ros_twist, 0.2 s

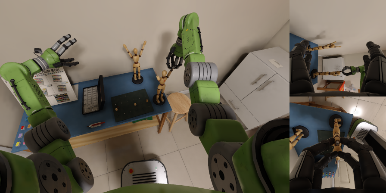R 671 -235 1114, -11 17 -98, -93 -36 4, 8, tips 18 -12 146, 18 12 146, -18 5 146, -18 -6 146. L 695 331 1247, 80 -58 -19, -3 -35 94, 126, tips 19 74 147, 18 -74 146, -18 -74 147, -18 74 147. Base. Head -5 56. Camera 106 -6 1639, 55 -5 -83, -9 -100 0

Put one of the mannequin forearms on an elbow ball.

right_twist: {linear: {x: 0.001, y: 0.003, z: -0.008}, angular: {x: 0.00, y: 0.00, z: 0.00}}
right_gripper: {position: 0.000}
right_thumb: {thumb_x: 0.000, thumb_y: 0.000, thumb_z: 0.000}
right_index: {index_x: 0.000, index_y: 0.000, index_z: 0.000}
right_middle: {middle_x: 0.000, middle_y: 0.000, middle_z: 0.000}
right_ring: {ring_x: 0.000, ring_y: 0.000, ring_z: 0.000}
left_twist: {linear: {x: 0.000, y: 0.000, z: 0.000}, angular: {x: 0.00, y: 0.00, z: 0.00}}
left_gripper: {position: 0.126}
left_thumb: {thumb_x: 0.000, thumb_y: 0.000, thumb_z: 0.000}
left_index: {index_x: 0.000, index_y: 0.000, index_z: 0.000}
left_middle: {middle_x: 0.000, middle_y: 0.000, middle_z: 0.000}
left_ring: {ring_x: 0.000, ring_y: 0.000, ring_z: 0.000}
cmd_vel: {linear: {x: 0.000, y: 0.000}, angular: {z: 0.00}}
head: {pan: 0.00, tilt: 0.00}
